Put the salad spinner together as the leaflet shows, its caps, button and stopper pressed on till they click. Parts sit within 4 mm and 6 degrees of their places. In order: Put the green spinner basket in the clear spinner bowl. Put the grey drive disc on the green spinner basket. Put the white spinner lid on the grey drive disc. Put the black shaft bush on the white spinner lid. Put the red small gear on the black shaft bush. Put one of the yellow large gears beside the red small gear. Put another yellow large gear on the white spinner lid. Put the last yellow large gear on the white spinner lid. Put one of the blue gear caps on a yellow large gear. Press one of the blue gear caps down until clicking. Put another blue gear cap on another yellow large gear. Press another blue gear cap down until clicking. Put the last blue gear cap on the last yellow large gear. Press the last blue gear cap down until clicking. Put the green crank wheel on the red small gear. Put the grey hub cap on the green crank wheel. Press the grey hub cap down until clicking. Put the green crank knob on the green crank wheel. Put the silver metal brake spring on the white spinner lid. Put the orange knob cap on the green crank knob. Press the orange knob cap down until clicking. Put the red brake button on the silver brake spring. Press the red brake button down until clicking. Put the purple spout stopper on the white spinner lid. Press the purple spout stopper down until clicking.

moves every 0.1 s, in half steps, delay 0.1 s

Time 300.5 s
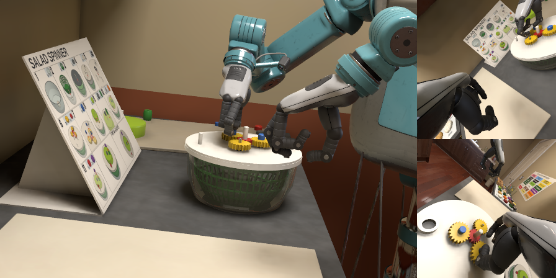C515 R519568526499600500471500404011t517529602i517567608m506544574e540546614 L537557449500600500597500475010t518471607i518435608m507456574e628530447

R497484495t502494508
R496464502499506498500t502494508e494494492
R495454516497516499500t501496504
R486470543498524501500t499502498
R475498575500526500500t499504496
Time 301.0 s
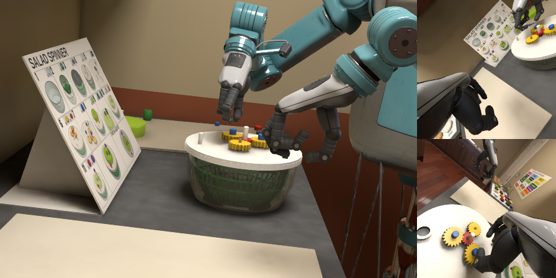C515 R518562527500600500467500406017t519523611i517567608m506544574e538544613 L537557448500600500597500475010t518471607i518435608m507456574e628529447

R468514597500528500500t499504496
R469518607500528500500e550478596
R473518607500530500500e561484586
R478520607500530500500e571492574
R480522606503530501500e578500562
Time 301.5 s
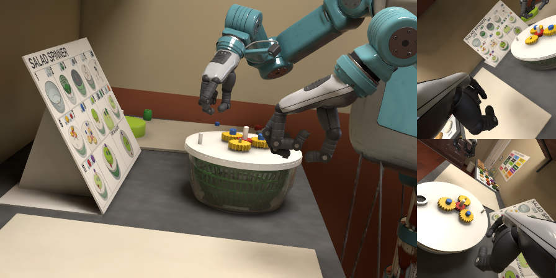C515 R510564553500600499442499419013t517527607i517567608m506544574e549540634 L537557449500600500597500475010t518471607i518435608m507456574e628529447

R481522610503532501500
R484520611502534499500
R488522611502534499500
R492522609502532499500
R495522610500534500500
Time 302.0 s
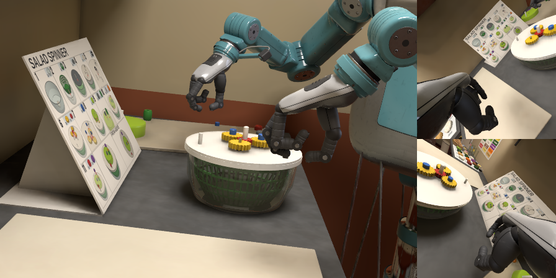C515 R506569579500600499423500436013t517527607i517567608m506544574e570541647 L537557449500600500597500475010t518471607i518435608m507456574e628529447

R495522610500534500500
R497522611503534501500
R502520611503534501500
R505520609502534499500
R507520608502534499500
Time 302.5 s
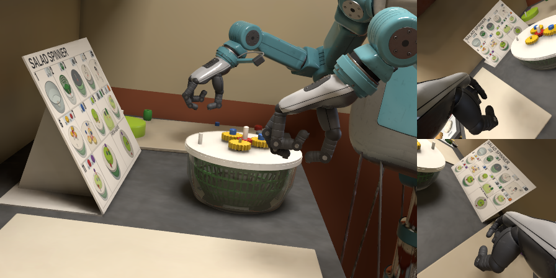C515 R505574607500600499407500462013t517527607i517567608m506544574e590542649 L537557449500600500597500475010t518471607i518435608m507456574e628529447

R508522610502532499500
R513520610500532500500
R514520609500532500500
R518520607501532502500
R520520606503532501500
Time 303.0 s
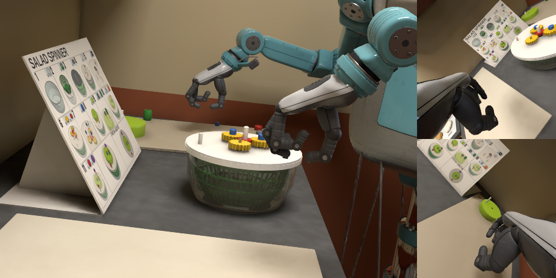C515 R508579636500600499400500491013t517527607i517567608m506544574e602542648 L537557449500600500597500475010t518471607i518435608m507456574e628529447

R524520606502532499500
R529520606502530499500
R530518601500528500500
R531516594500528500500
R527514576503528501500
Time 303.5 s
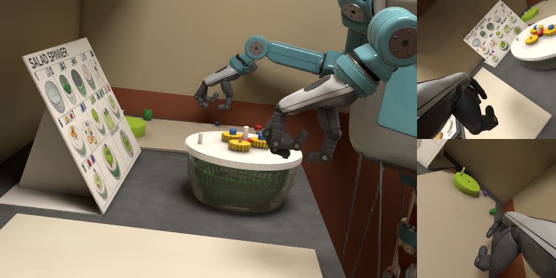C515 R515585666500600499402500521013t517527607i517567608m506544574e609541647 L537557449500600500597500475010t518471607i518435608m507456574e628529447

R523510555503528501500
R514506533500520500500
R507502514500510500500
hold
hold
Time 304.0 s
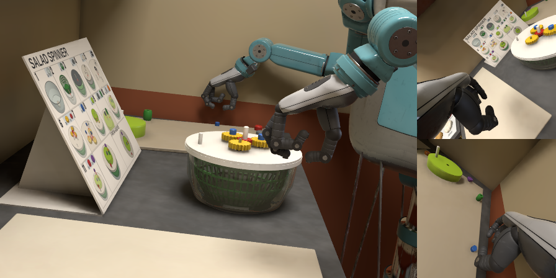C515 R519587677500600499407500537013t517527607i517567608m506544574e610542646 L537557449500600500597500475010t518471607i518435608m507456574e628529447

hold
hold
R500524500
R500544500
R500552500
R500546500502500499500
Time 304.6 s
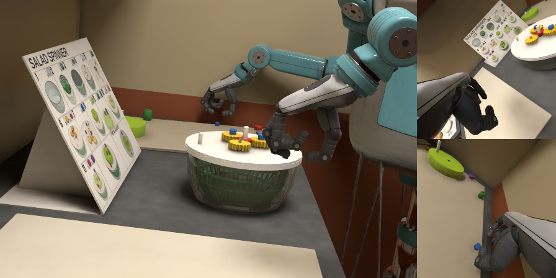C515 R519592677500600500407500537013t517527607i517567608m506544574e610543645 L537557449500600500597500475010t518471607i518435608m507456574e628529447

R499536498
R500524500
R500512500
hold
hold
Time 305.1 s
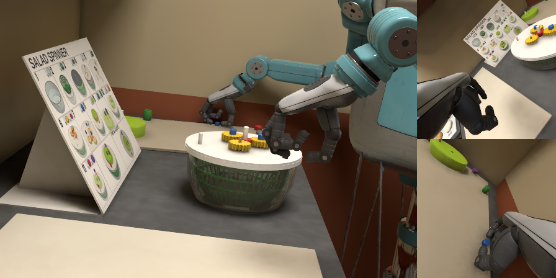C515 R519599677500600500407500537013t517527607i517567608m506544574e609546643 L537557449500600500597500475010t518471607i518435608m507456574e628529447

hold
Rt500503500i500495500
hold
Rt500503500i500494500
Rt500503500i501494500
Ri501494500
Rt500502499i501494499
